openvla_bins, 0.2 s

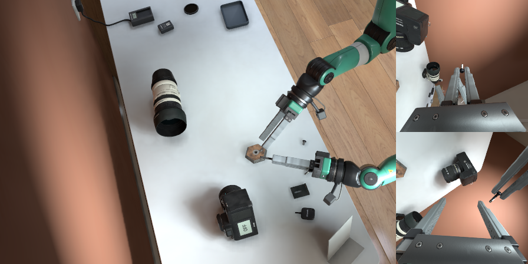R 189 23 1605, -59 78 21, -2 24 -97, 80. L 211 74 1526, -97 -18 18, -12 -30 -95, 12. Base. Camera 1562, -15 -57 -81

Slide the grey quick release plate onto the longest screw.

124 116 162 168 112 122 254 136 109 122 103 123 163 0 128 128 128
